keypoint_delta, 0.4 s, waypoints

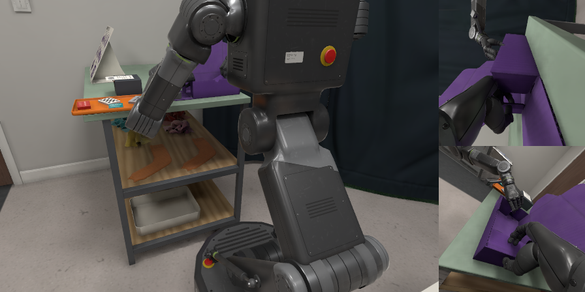R 61 257 1268, -16 99 -4, -96 -16 -24, 34, tips 16 23 123, 23 71 124, 6 73 123, -10 40 63, -21 39 57. L -150 294 1207, -13 61 78, -84 34 -41, 0, tips 8 -38 107, 19 -50 108, 7 -46 61, -10 -43 56, -22 -42 51. Base. Camera 1148, 1 44 90, 100 -2 0

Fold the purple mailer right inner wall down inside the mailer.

R490505499493496497558511514t503533489i499486497m499480495r500500496l501500497 L500509503498505496506502499t512480486i504514488m500501503r500500500l501501500 B500500500
